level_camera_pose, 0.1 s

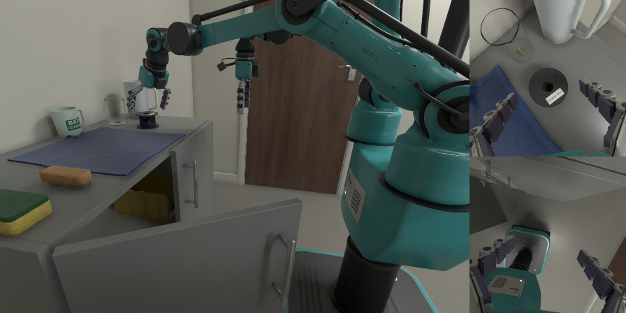R 35 166 847, 0 100 0, 19 0 98, 116. L -313 180 874, -35 89 29, 65 0 76, 115. Camera 1044, 1 37 93, 100 -3 0
R509542462500600500519500598116 L422545469465589529565500576115

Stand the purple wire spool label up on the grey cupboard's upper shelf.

L420548470
